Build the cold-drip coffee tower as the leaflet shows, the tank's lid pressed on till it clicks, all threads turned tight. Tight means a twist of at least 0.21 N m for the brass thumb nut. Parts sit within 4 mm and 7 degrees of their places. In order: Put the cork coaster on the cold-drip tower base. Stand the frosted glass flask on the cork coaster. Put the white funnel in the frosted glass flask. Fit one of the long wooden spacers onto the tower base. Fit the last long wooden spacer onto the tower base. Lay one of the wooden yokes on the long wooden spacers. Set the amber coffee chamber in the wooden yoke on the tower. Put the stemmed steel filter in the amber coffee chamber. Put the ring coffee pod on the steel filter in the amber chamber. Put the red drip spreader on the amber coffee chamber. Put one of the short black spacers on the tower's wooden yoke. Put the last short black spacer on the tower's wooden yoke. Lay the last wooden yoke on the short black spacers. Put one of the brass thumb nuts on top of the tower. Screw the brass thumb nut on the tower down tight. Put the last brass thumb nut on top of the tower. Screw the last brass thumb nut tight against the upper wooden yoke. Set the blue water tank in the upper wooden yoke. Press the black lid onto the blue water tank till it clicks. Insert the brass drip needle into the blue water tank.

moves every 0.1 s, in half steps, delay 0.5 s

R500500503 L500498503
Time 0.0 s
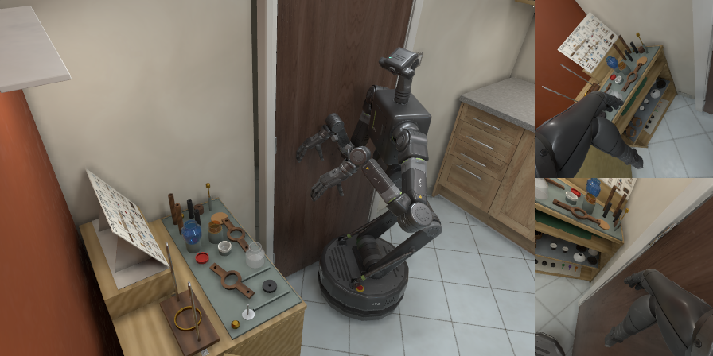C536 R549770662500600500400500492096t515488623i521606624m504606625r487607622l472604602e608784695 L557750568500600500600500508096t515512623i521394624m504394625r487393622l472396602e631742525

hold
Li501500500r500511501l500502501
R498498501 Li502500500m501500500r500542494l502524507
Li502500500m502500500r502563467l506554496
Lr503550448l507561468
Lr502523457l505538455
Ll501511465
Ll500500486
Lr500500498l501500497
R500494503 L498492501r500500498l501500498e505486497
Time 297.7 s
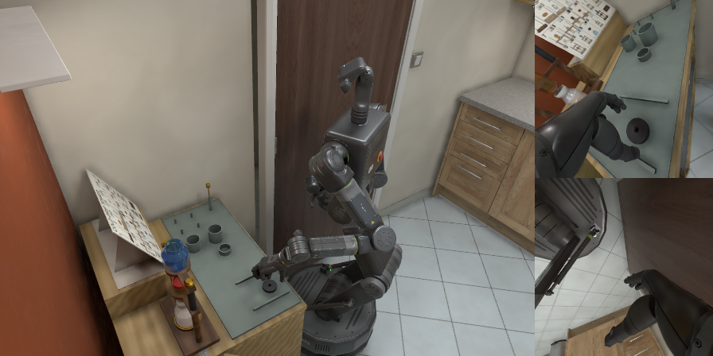C536 R585831641590542492467580550096t515488623i521606624m504606625r487607622l472604602e624775635 L499797499500600500598500478076t514499625i523408626m507408625r490460566l479460559e596752509

L498534504e502488486
L498544501499498498500t500499500i500499500m499500500e500492490
L498540501t500495500i500502500m500503500e498502501
L498528504t500499500i500502500
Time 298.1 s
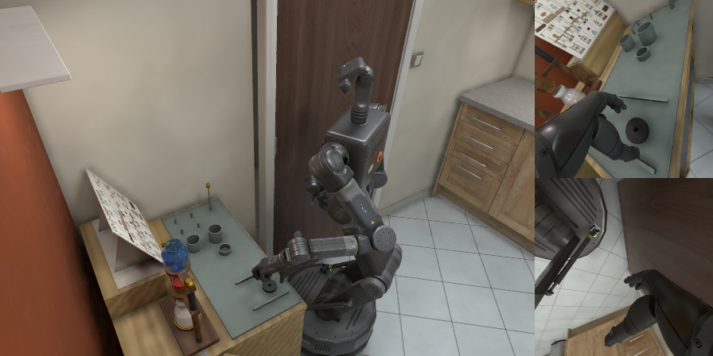C536 R585831641591542492467580550096t515488623i521606624m504606625r487607622l472604602e624775635 L498798499500600500597500477076t514499625i523408626m507408625r490460566l479460559e596752509

L500516503t500494500i500508500m500508500
Lt500490500i500511500m500512500
Lt500489500i500511500m500512500
Lt500490500i500512500m500512500
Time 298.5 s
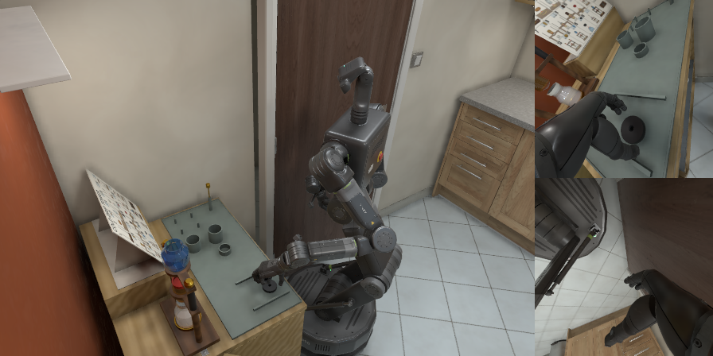C536 R585831641591542492467580550096t515488623i521606624m504606625r487607622l472604602e624775635 L498804499500600500598500478070t515496625i523411626m507412625r490460566l479460559e596751507

Lt500496499i500501499m500502499
Lt501487498i499503499m500504498r500499498l500500498
Lt501477497i499506499m499507497r500500497
Lt501477497i499509499m499510497l500500497
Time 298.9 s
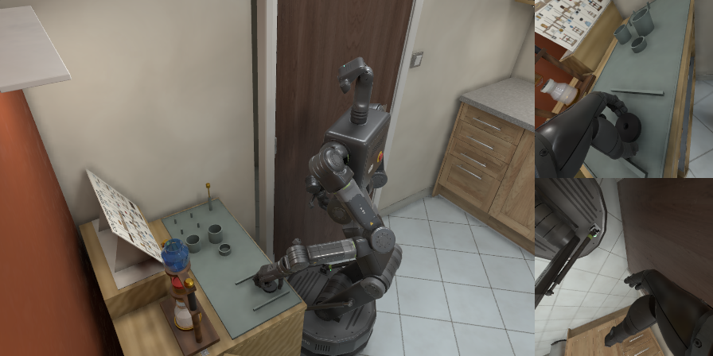C536 R585831641591542492467580550096t515488623i521606624m504606625r487607622l472604602e624775635 L498808499500600500598500478056t515490625i523418626m506419625r490460566l479460559e596752508

Lt501477497i499512499m500513497r500500497
Li499513498r500500497l501499498
Ll501499498
L498494501t501477496r500500497l500499498
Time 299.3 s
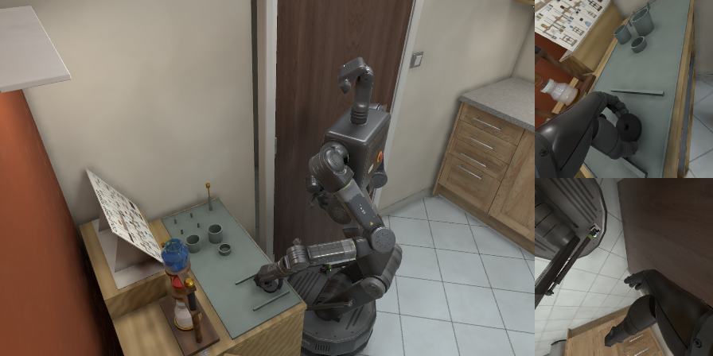C536 R585831641591542492467580550096t515488623i521606624m504606625r487607622l472604602e624775635 L498808499500600500598500478053t515489624i524421625m507422626r490460565l479460559e596752508

L498484501
L498470501i499511498r499499497l500500498
L496446501500498500500
L486422498500496500500l500499498
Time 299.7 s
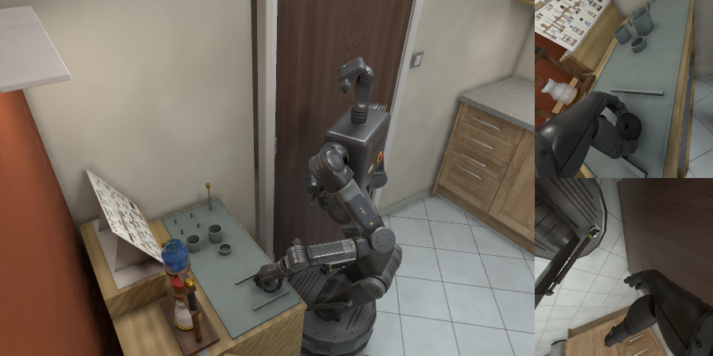C536 R585831641591542492467580550096t515488623i521606624m504606625r487607622l472604602e624775635 L498808499500600500598500478051t516487624i524421626m506422625r491460561l479460556e596752508

L469406488500492500500
L450398479500490500500r500499499
L439394473500488500500e438500436
L434396473500488500500
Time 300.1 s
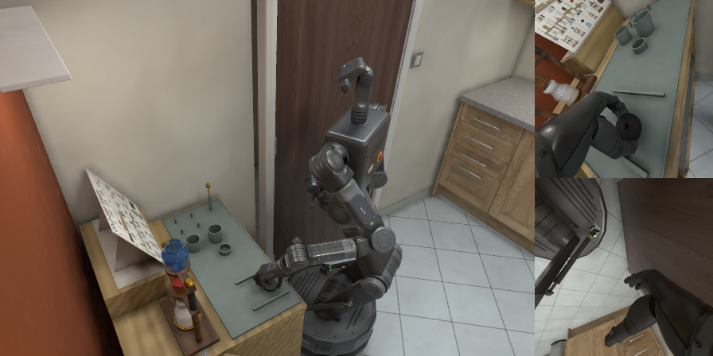C536 R585831641591542492467580550096t515488623i521606624m504606625r487607622l472604602e624775635 L498806499500600500598500478051t515488625i524422625m507422625r490460559l479459553e596751507

L436396472500486500500r500498499l500500499
L436396472500486500500
L436394472500488500500
L436396472500488500500
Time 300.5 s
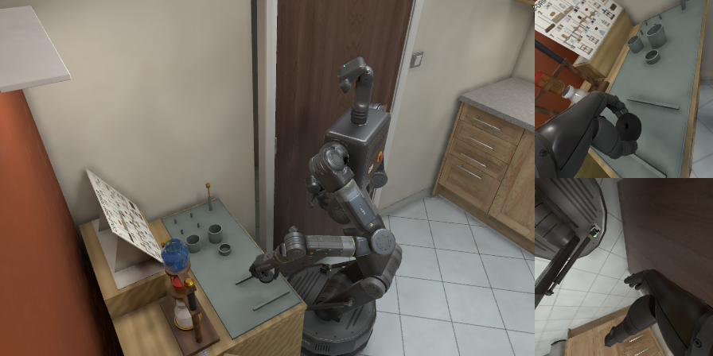C536 R585831641590542492467580550096t515488623i521606624m504606625r487607622l472604602e624775635 L493789496500600500599500483051t515488625i524422625m507422625r490459557l478458552e592749499

L436396472500488500500
L434396473500486500500
L434394473497486500500
L434394473497486500500
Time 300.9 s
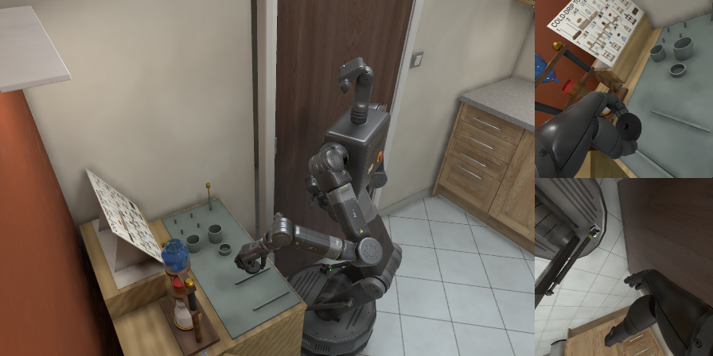C536 R585831641591542492467580550096t515488623i521606624m504606625r487607622l472604602e624775635 L481769490500600500600500492051t515488625i524422625m507422625r490457556l478458551e576748486

L436394472498488501500
L436396472500488500500
L436396472500488500500
L436396472498486501500
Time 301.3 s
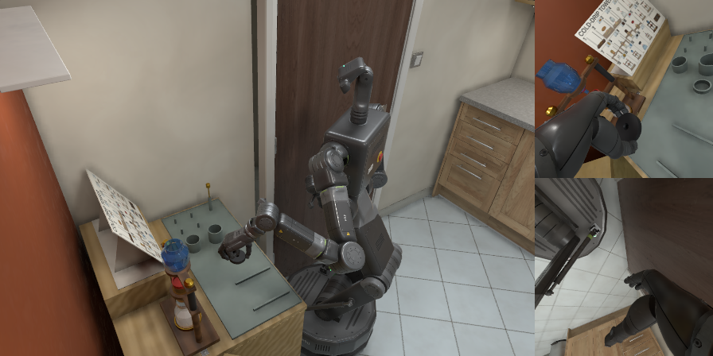C536 R585831641591542492467580550096t515488623i521606624m504606625r487607622l472604602e624775635 L468749484500600501600500500051t515488625i524422625m507422625r490457556l478458551e558740474

L437396474498486501500
L436400472498486501500
L432414470498486501500
L428436465498486501500
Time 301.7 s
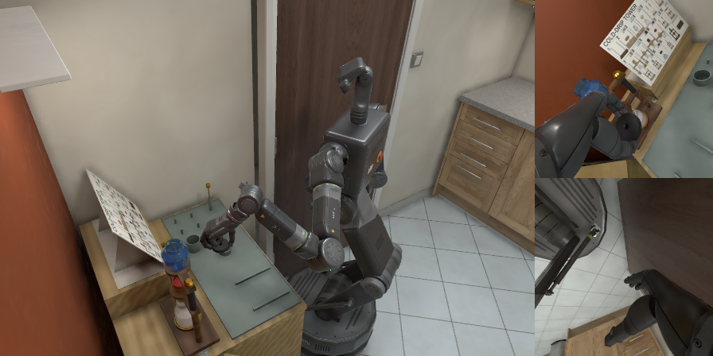C536 R585831641591542492467580550096t515488623i521606624m504606625r487607622l472604602e624775635 L456729478500600500600500509051t515488625i524422625m507422625r490457556l478458551e539728467

L426466462498486501500
L429496459498488501500
L446522470498490501500
L467536482498492501500
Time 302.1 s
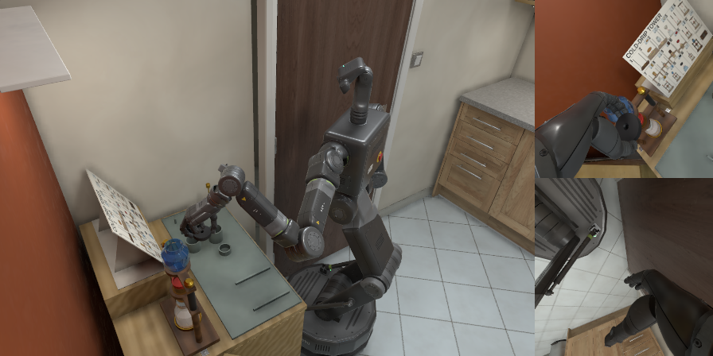C536 R585831641591542492467580550096t515488623i521606624m504606625r487607622l472604602e624775635 L443709472500600501598500518051t515488625i524422625m507422625r490457556l478458551e522714465

L488530494
L497516500
hold
hold
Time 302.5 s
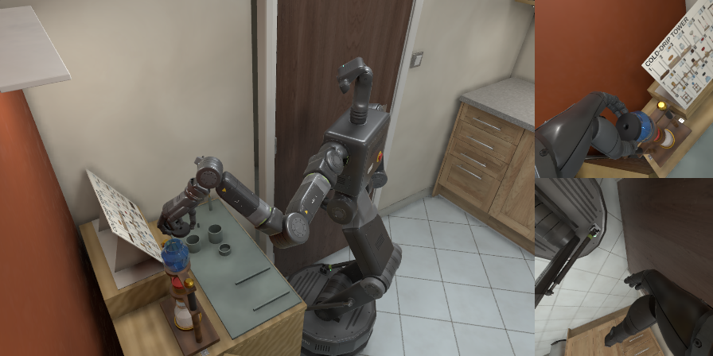C536 R585831641591542492467580550096t515488623i521606624m504606625r487607622l472604602e624775635 L429701464500600501596500526051t515488625i524422625m507422625r490457556l478458551e511703468

hold
hold
hold
L499498506
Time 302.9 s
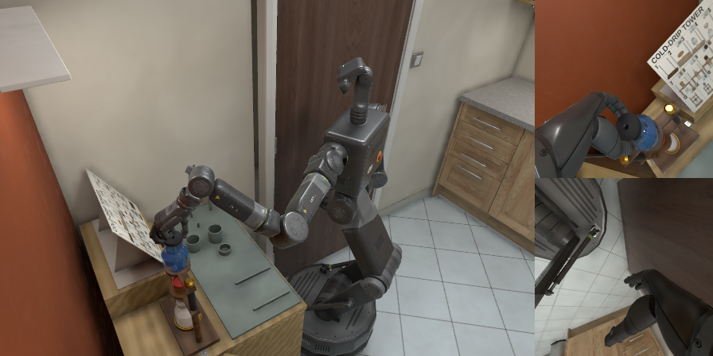C536 R585831641591542492467580550096t515488623i521606624m504606625r487607622l472604602e625775635 L425707461500600500595500530051t515488625i524422625m507422625r490457556l478458551e512704468

hold
hold
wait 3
Le495506503
Le490514507
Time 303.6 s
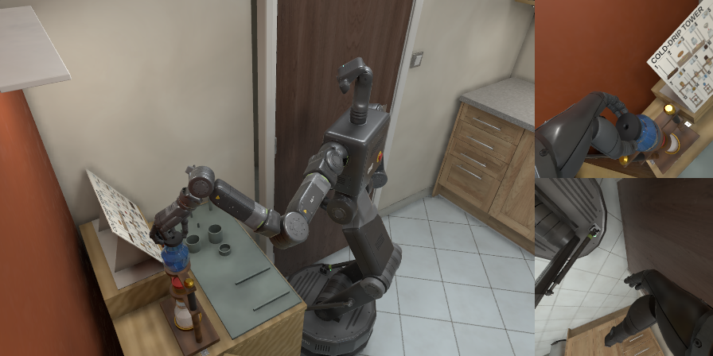C536 R585831641591542492467580550096t515488623i521606624m504606625r487607622l472604602e625775635 L425707462500600500595500530051t515488625i524422625m507422625r490457556l478458551e512704468

hold
Le487516509
Le485516510
Le482518513
Le484516512
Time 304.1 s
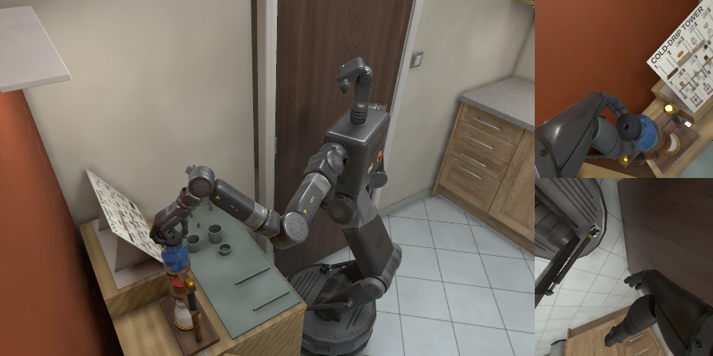C536 R585831641591542492467580550096t515488623i521606624m504606625r487607622l472604602e625774635 L425707462500600500595500530051t515488625i524422625m507422625r490457556l478458551e511704468

Le482516513
Le482514513
Le482518516
Le480516517
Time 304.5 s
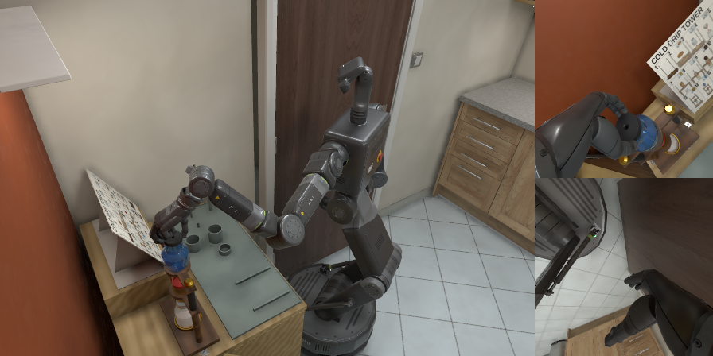C536 R585831641591542492467580550096t515488623i521606624m504606625r487607622l472604602e625774635 L425707462499600500595500530051t515488625i524422625m507422625r490457556l478458551e509707470

Le478516518
Lt503477496i499511499e480518520
Le476518522
Le478514521
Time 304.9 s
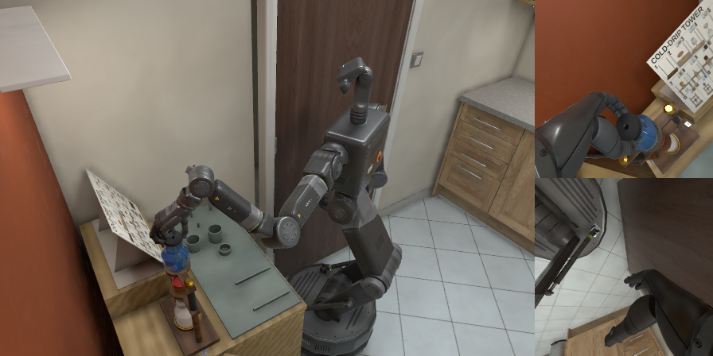C536 R585831641591542492467580550096t515488623i521606624m504606625r487607622l472604602e625775635 L425707462500600500595500530051t515488625i524422625m507422625r490457556l478458551e506710472

hold
hold
Lt500477496
hold
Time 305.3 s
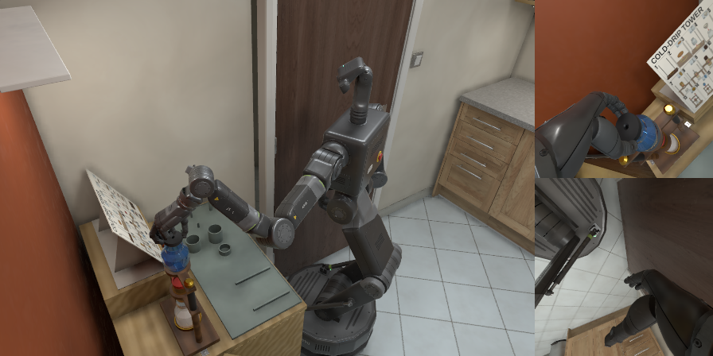C536 R585831641591542492467580550096t515488623i521606624m504606625r487607622l472604602e625774635 L425707462499600500595500530051t516488625i524422625m507422625r490457556l478458551e502714475

hold
L498504504499500498500
L498510501
L498516501
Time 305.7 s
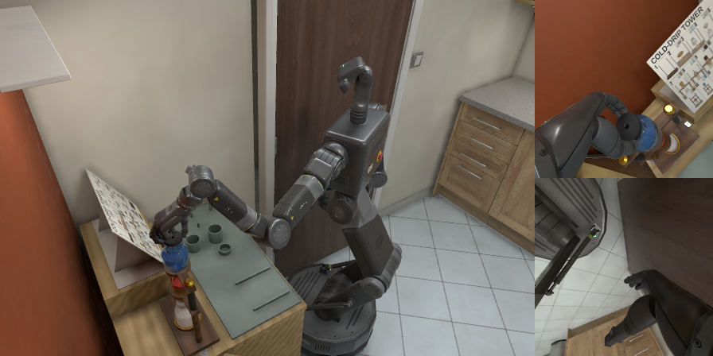C536 R585831641591542492467580550096t515488623i521606624m504606625r487607622l472604602e625774635 L425707462500600500595500530051t517488625i524422626m507422625r490457556l478458551e499716478

L498518501
L498516501
L500514503
hold
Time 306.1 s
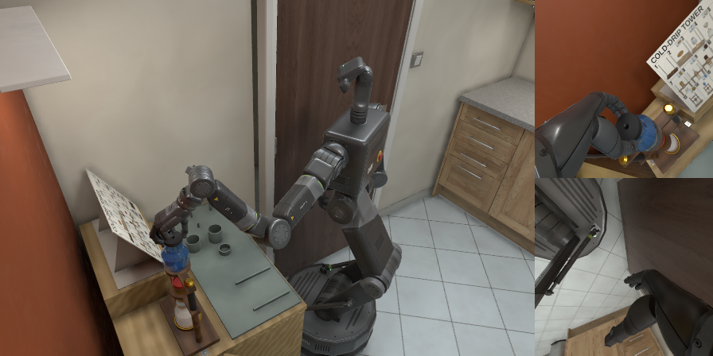C536 R585831641591542492467580550096t515488623i521606624m504606625r487607622l472604602e625774635 L425707462500600500595500530051t516488624i524422626m507422625r490457556l478458551e499716478

hold
hold
Lt500469493i498515497m499516495
Lt501467492i498516497
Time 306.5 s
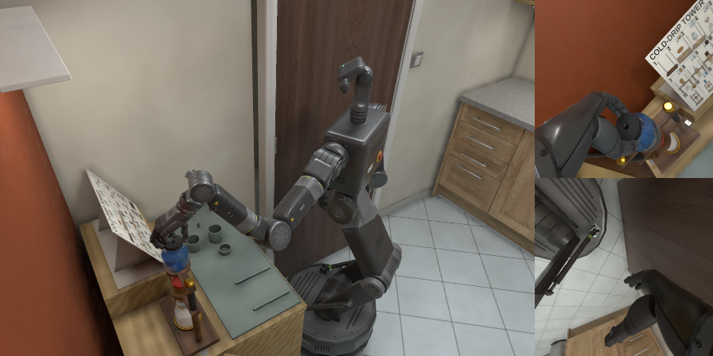C536 R585831641591542492467580550096t515488623i521606624m504606625r487607622l472604602e625774635 L425711461500600500595500530051t516488624i524422626m507422625r490457556l478458551e499718479

L500502503m500517495
L500506503i499516497
L500512503
L498518504
L498524504
L498528504
L498528501
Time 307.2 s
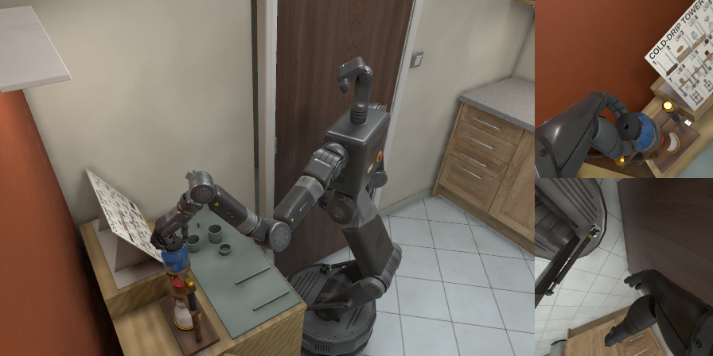C536 R585831641591542492467580550096t515488623i521606624m504606625r487607622l472604602e625774635 L425712461500600500595500530050t516487624i523422625m506422625r490457556l478458551e500719479

hold
hold
L500514503
L500502503
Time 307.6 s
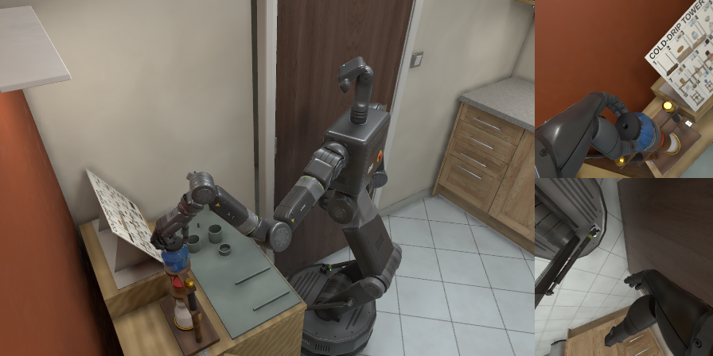C536 R585832641590542492467580550096t515488623i521606624m504606625r487607622l472604602e624774635 L425712461499600499595501530050t515487624i524422625m507422625r490457556l478458551e500721479

L498490504
L500478503
L501476504
L502478506
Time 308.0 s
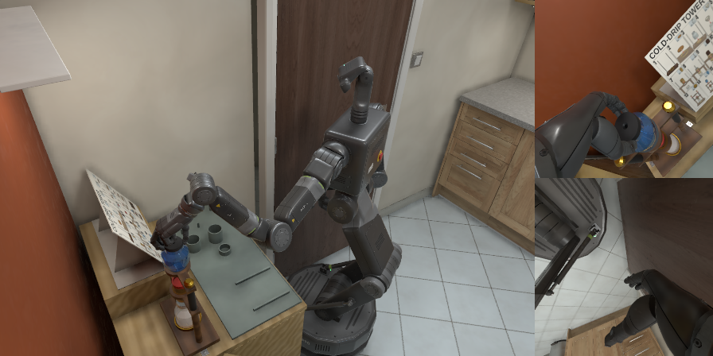C536 R585832641590542492467580550096t515488623i521606624m504606625r487607622l472604602e624774635 L425713461498600499595502530050t515487624i524422625m507423625r490457556l478458551e500721480

hold
hold
hold
hold
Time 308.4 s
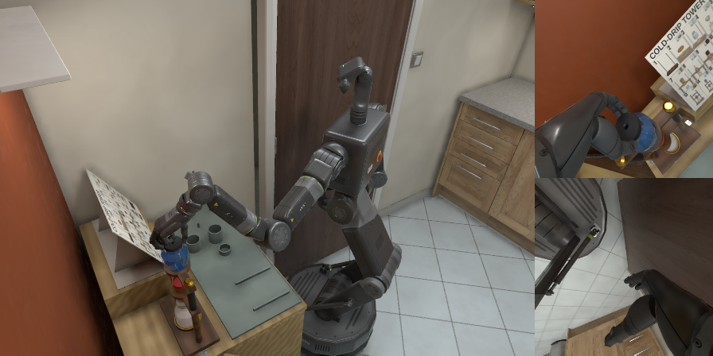C536 R584831641591542492468580550096t515488623i521606624m504606625r487607622l472604602e624774635 L425711461500600500595500530050t515487624i524422625m507423625r490457556l478458551e499719479

L500502503
L500508503
L501512504
L501510504t502475496i499512498m499513497
Lt500491499i500504499m500504499
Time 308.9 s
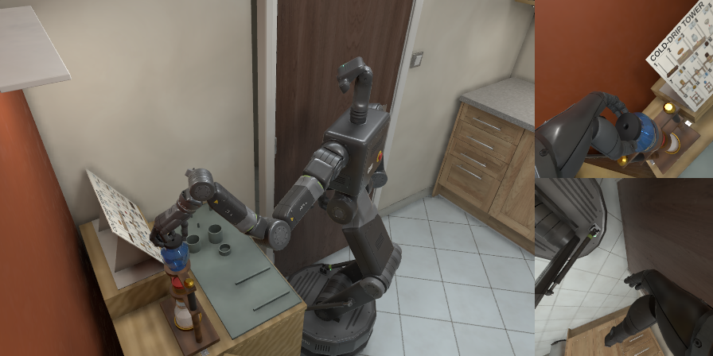C536 R585831641591542492467580550096t515488623i521606624m504606625r487607622l472604602e625774635 L425709461500600500595500530050t515487624i524422625m507423625r490457556l478458551e499717479

Lt500501500i500499500m500499500
L500496503t500501500i500499500
L500494503t500501500i500498500m500498500
L500484503t500501500i500498500m500498500
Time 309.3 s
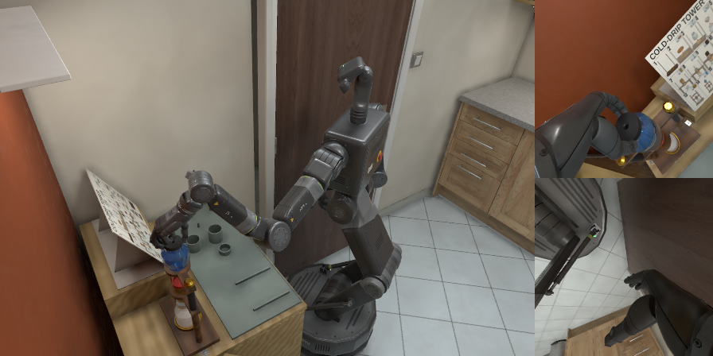C536 R585831641591542492467580550096t515488623i521606624m504606625r487607622l472604602e625774635 L425711461500600500595500530050t515487624i524422625m507423625r490457556l478458551e499719479

L498474504t500505500i500495500m500495500r500501501l500501501
L499462506t500507500i499492500m500492500r500501502
L499454513500502500500t500496500i499504500m499503500r500503510l501502509
L500464532500504500500t500487500i499506500m499505500l501502508
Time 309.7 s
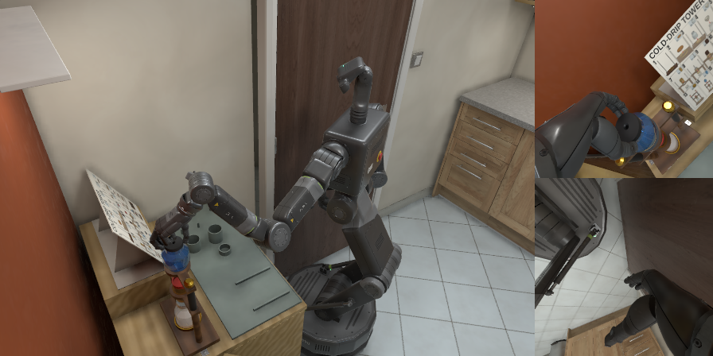C536 R585831641591542492467580550096t515488623i521606624m504606625r487607622l472604602e625774635 L425712461500600500595500530055t515490624i524420625m507421625r490457556l478458551e499720479

L500482559500508500500t500487500i500511500m500510500
L500506586500512500500t500495500i500505500m500505500
L501522605500514500500t500497500i500504500m500504500
L500534613500514500500t500495500i500502500e503532508
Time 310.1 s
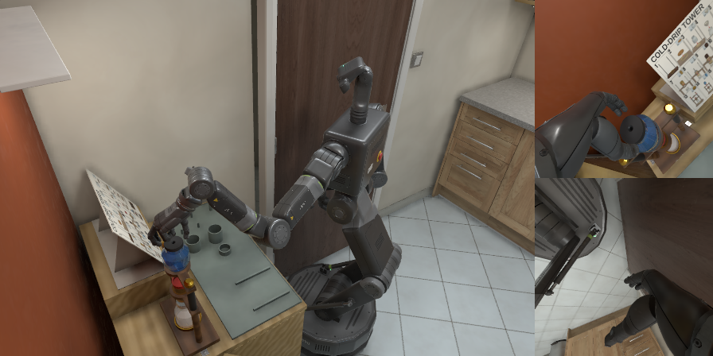C536 R585831641591542492467580550096t515488623i521606624m504606625r487607622l472604602e625774635 L425707461500600500595500530066t515495624i524414625m507414625r490458557l478459552e499716478

L502540616500514500500t500499500i500501500e508524501
L502544616502514499500t500497500i500502500m500503500e514516495
L502546616502514499500t500501500i500500501m500501500e513508493
L501546615502514499500i500499500
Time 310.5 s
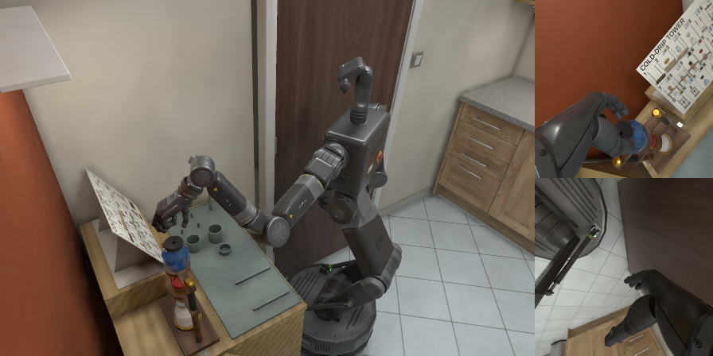C536 R585831641591542492467580550096t515488623i521606624m504606625r487607622l472604602e624774635 L425705473500600500597500524044t515483625i524424625m506424625r490460566l479461559e498714478

L499546616500514500500i500499500m500499500
L499546616503514500500
L500546618503514500500
L502546616503514500500
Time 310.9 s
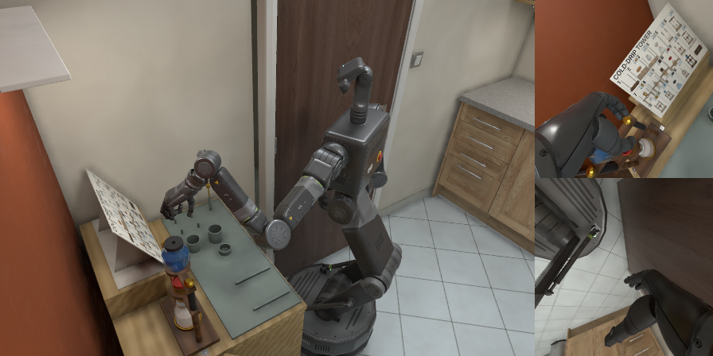C536 R585831641591542492467580550096t515488623i521606624m504606625r487607622l472604602e625774635 L425713495500600499599500515039t515480625i524426625m506427625r490460566l479461559e499719479

L501544615500514500500
L500544613500512500500
L499546616501514502500
L499546616501514502500
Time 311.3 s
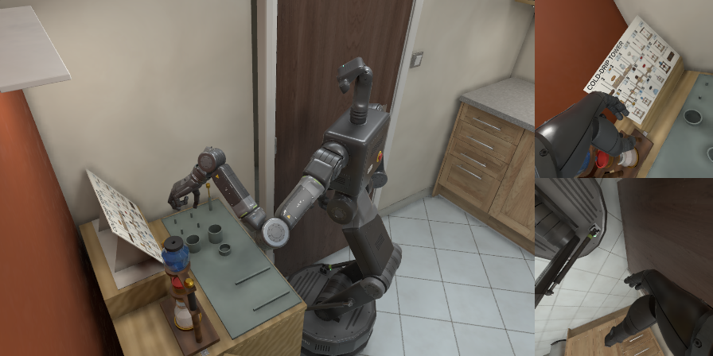C536 R585831641591542492467580550096t515488623i521606624m504606625r487607622l472604602e625774635 L426722517500600499600500506040t515481625i524426625m506426625r490460566l479461559e499720479

L502546616500514500500
L501544615500514500500
L502546614502514499500
L502546614503514500500
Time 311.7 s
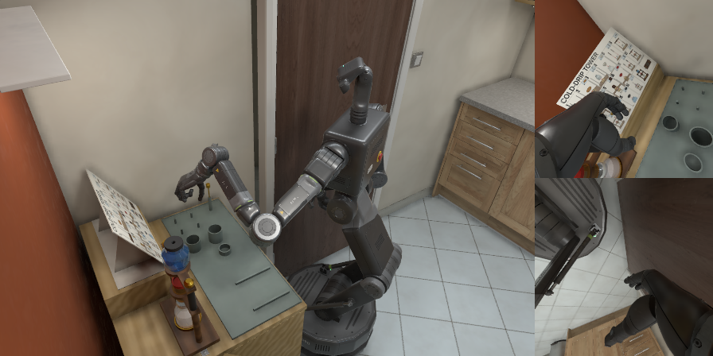C536 R585831641591542492467580550096t515488623i521606624m504606625r487607622l472604602e625774635 L426731539500600499600500497040t515481625i524426625m506426625r490460566l479461559e494720484

L502546616501514502500
L502546616501514502500
L502546614500512500500
L501546612500512500500
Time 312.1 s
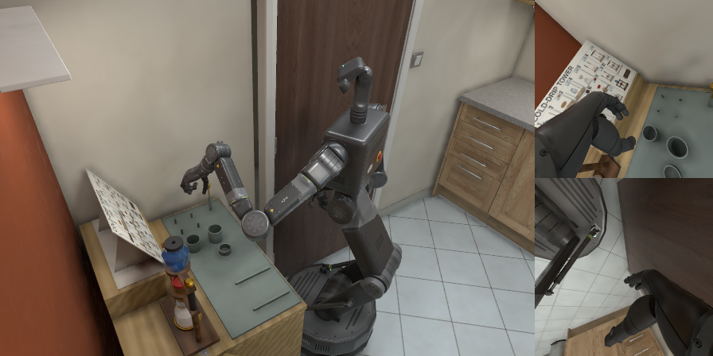C536 R585831641591542492467580550096t515488623i521606624m504606625r487607622l472604602e625774635 L426740561500600499599500487040t515481625i524426625m506426625r490460566l479461559e486728497

L502544614500514500500
L503544608501514502500
L505540600501512502500
L502532579501510502500
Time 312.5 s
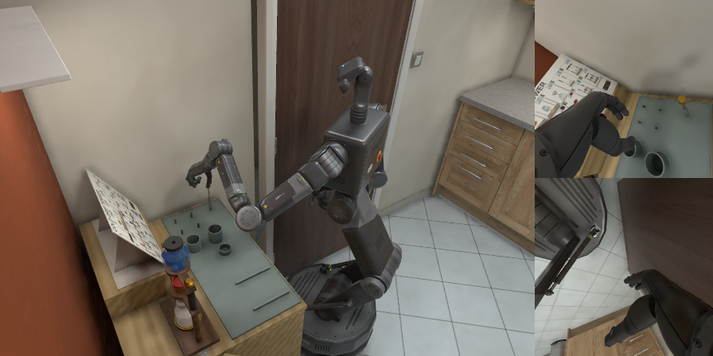C536 R585831641591542492467580550096t515488623i521606624m504606625r487607622l472604602e625774635 L426750583500600500598500478040t515481625i524426625m506426625r490460566l479461559e482736513

L503522559
L502512533500504500500
L500504514
hold
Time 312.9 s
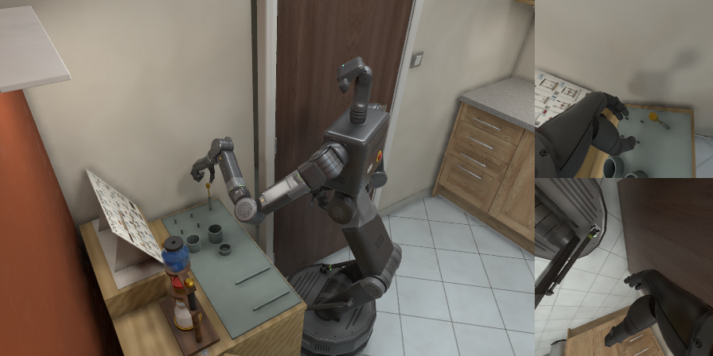C536 R584831641591542492467580550096t515488623i521606624m504606625r487607622l472604602e624775635 L426759604500600500595500469040t515481625i524425625m506426625r490460566l479461559e480740529

L501498502
hold
L501498502
hold
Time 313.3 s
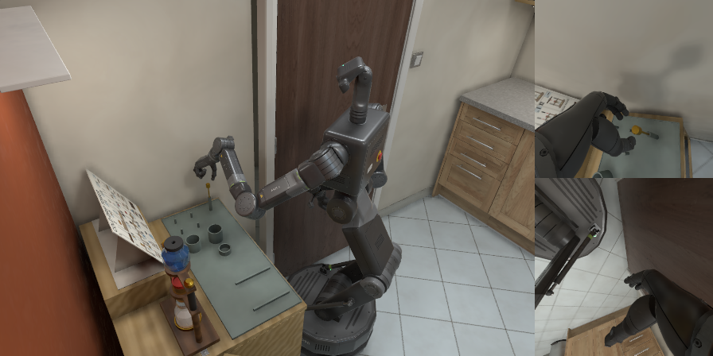C536 R585832641591542492467580550096t515488623i521606624m504606625r487607622l472604602e624775635 L426763615500600500594500465040t515481625i524425625m506426625r490460566l479461559e480742539

hold
hold
L502498499
L503498498
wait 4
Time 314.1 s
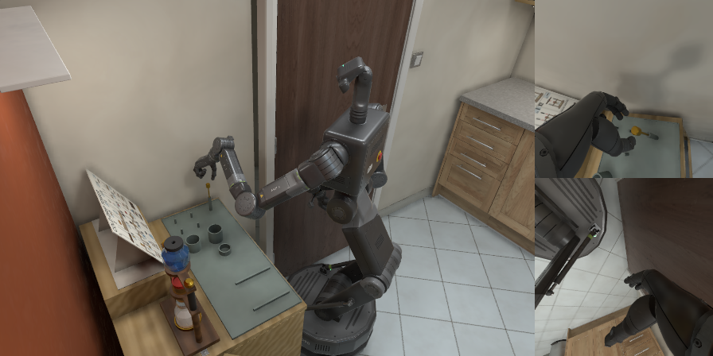C536 R585831641591542492467580550096t515488623i521606624m504606625r487607622l472604602e624775635 L426763615500600500594500465040t515481625i524426625m506426625r490460566l479461559e480742539

Le513518515
Le529538534
L501500502e542550549
Le546548554
Le546542558
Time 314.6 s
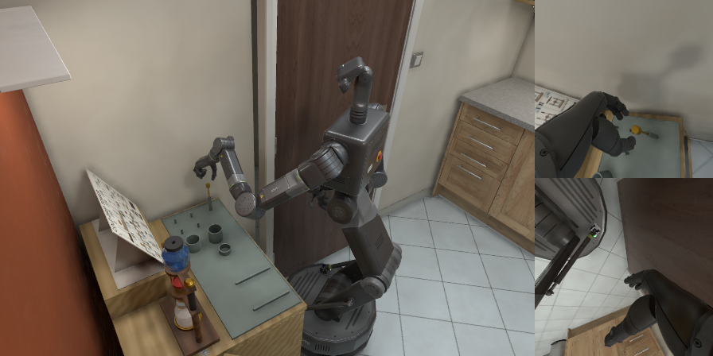C536 R585831641591542492467580550096t515488623i521606624m504606625r487607622l472604602e624775635 L427763615500600500594500465040t515481625i524426625m506426625r490460566l479461559e480742539

Le546536561
Le548530564
Le544524562
hold
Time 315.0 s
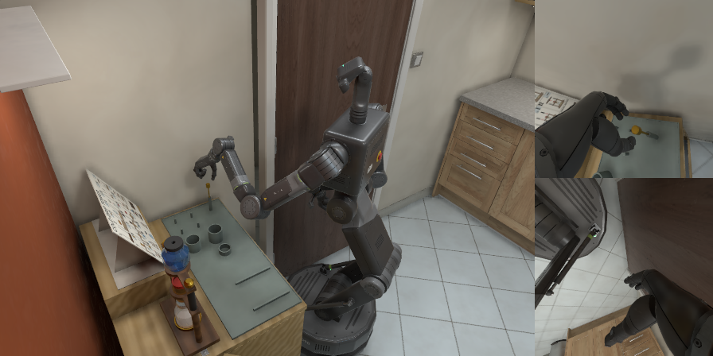C536 R585831641591542492467580550096t515488623i521606624m504606625r487607622l472604602e624774635 L427763615501600500594500465040t515481625i524426625m506426625r490460566l479461559e485748544

hold
hold
L499506498t500498500i500502500m500501500
L499518498501500502500t500494500i500505500m500505500e502506486
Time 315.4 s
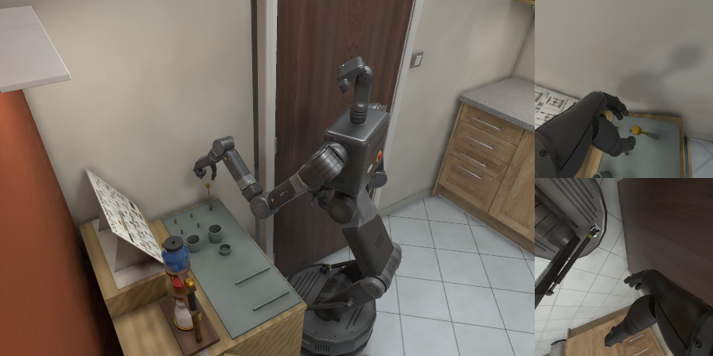C536 R585831641591542492467580550096t515488623i521606624m504606625r487607622l472604602e624774635 L427763615501600500594500465040t515481625i524425625m506426625r490460566l479461559e493755556

L500536500i500505500e502508472
L500546500t500498500i500501500m500501500e498508462
L500542500t501493498i500504499m500503499r500500499l500500499e497506465
L500530500t500498500i500501500m500501500r500499500l501500500e497504475
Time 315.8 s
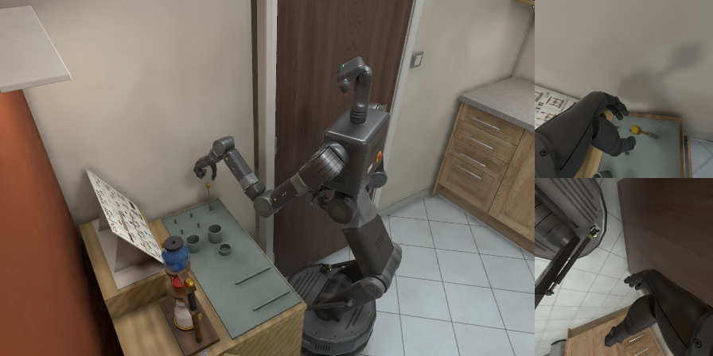C536 R585831641591542492467580550096t515488623i521606624m504606625r487607622l472604602e624775635 L427763614500600500594500465040t515481625i524426625m506426625r490460566l479461559e497757560

L501516502t500494498i500504499m500504499r500500499l500500499e501502487
L500508500t499499501i500503501m500503501r500500501l500500501
Lt500498500i500504500m500504500
Lt500499501i500504500m500504500
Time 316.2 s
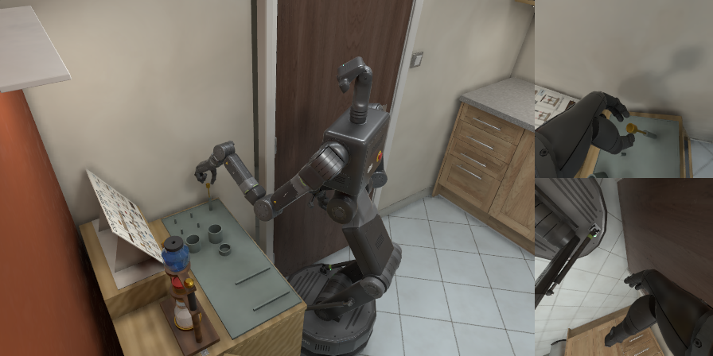C536 R585832641591542492467580550096t515488623i521606624m504606625r487607622l472604602e624774635 L426770614500600500594500465031t515476624i524430625m506430625r490460566l479461559e497758556

Lt500497500i500505500m500505500
Li500504500m500504500
Lt500496500i500505500m500504500
Lt500501500i500501500m500505500
